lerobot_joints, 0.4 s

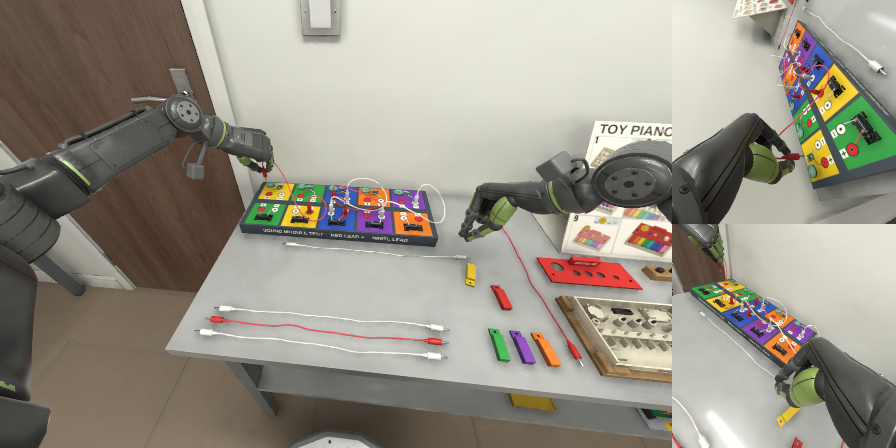R joints 109 68 -100 112 99 -52 33, 471 -204 135, -12 35 -93, 95 31 0, 0, tips 14 39 123, 18 50 125, 6 44 69, -10 41 60, -21 40 55. L joints 94 45 -87 66 114 -51 -76, 670 254 131, 54 7 -84, -19 98 -4, 0, tips 15 -36 125, 16 -56 126, 6 -45 64, -10 -42 56, -22 -42 51. Torso joints 241. Base. Head 6 42. Camera 105 8 467, 74 7 -67, 10 -100 0
{"right_j1.pos": 108.6, "right_j2.pos": 67.6, "right_j3.pos": -100.5, "right_j4.pos": 111.8, "right_j5.pos": 99.2, "right_j6.pos": -51.7, "right_j7.pos": 32.8, "right_grip.pos": 0, "right_thumb_x.pos": 13.9, "right_thumb_y.pos": 39.3, "right_thumb_z.pos": 123.3, "right_index_x.pos": 18.5, "right_index_y.pos": 50.0, "right_index_z.pos": 125.3, "right_middle_x.pos": 6.3, "right_middle_y.pos": 43.8, "right_middle_z.pos": 68.7, "right_ring_x.pos": -9.7, "right_ring_y.pos": 41.0, "right_ring_z.pos": 60.4, "right_little_x.pos": -21.4, "right_little_y.pos": 40.1, "right_little_z.pos": 54.9, "left_j1.pos": 94.2, "left_j2.pos": 45.3, "left_j3.pos": -87.3, "left_j4.pos": 65.9, "left_j5.pos": 113.6, "left_j6.pos": -51.4, "left_j7.pos": -76.1, "left_grip.pos": 0, "left_thumb_x.pos": 14.7, "left_thumb_y.pos": -35.6, "left_thumb_z.pos": 124.6, "left_index_x.pos": 16.0, "left_index_y.pos": -55.7, "left_index_z.pos": 125.8, "left_middle_x.pos": 6.4, "left_middle_y.pos": -45.1, "left_middle_z.pos": 63.7, "left_ring_x.pos": -10.5, "left_ring_y.pos": -42.5, "left_ring_z.pos": 56.3, "left_little_x.pos": -21.8, "left_little_y.pos": -41.6, "left_little_z.pos": 51.2, "t1.pos": 241.3, "forward.pos": 0.0, "left.pos": 0.0, "turn_left.pos": 0.0, "pan.pos": 5.7, "tilt.pos": 42.0}

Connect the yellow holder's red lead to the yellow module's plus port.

{"right_j1.pos": 111.0, "right_j2.pos": 57.1, "right_j3.pos": -103.1, "right_j4.pos": 115.8, "right_j5.pos": 88.6, "right_j6.pos": -49.2, "right_j7.pos": 53.5, "right_grip.pos": 0, "right_thumb_x.pos": 14.1, "right_thumb_y.pos": 42.6, "right_thumb_z.pos": 121.9, "right_index_x.pos": 18.3, "right_index_y.pos": 51.3, "right_index_z.pos": 125.3, "right_middle_x.pos": 6.3, "right_middle_y.pos": 43.7, "right_middle_z.pos": 68.9, "right_ring_x.pos": -9.7, "right_ring_y.pos": 41.1, "right_ring_z.pos": 60.1, "right_little_x.pos": -20.6, "right_little_y.pos": 40.2, "right_little_z.pos": 55.3, "left_j1.pos": 88.5, "left_j2.pos": 42.7, "left_j3.pos": -85.5, "left_j4.pos": 59.2, "left_j5.pos": 115.0, "left_j6.pos": -49.4, "left_j7.pos": -83.3, "left_grip.pos": 0, "left_thumb_x.pos": 16.4, "left_thumb_y.pos": -46.2, "left_thumb_z.pos": 121.5, "left_index_x.pos": 17.7, "left_index_y.pos": -45.1, "left_index_z.pos": 122.2, "left_middle_x.pos": 6.4, "left_middle_y.pos": -45.0, "left_middle_z.pos": 63.5, "left_ring_x.pos": -10.7, "left_ring_y.pos": -42.7, "left_ring_z.pos": 56.1, "left_little_x.pos": -21.6, "left_little_y.pos": -41.9, "left_little_z.pos": 51.6, "t1.pos": 240.6, "forward.pos": -0.3, "left.pos": 0.2, "turn_left.pos": 0.0, "pan.pos": 5.7, "tilt.pos": 42.0}
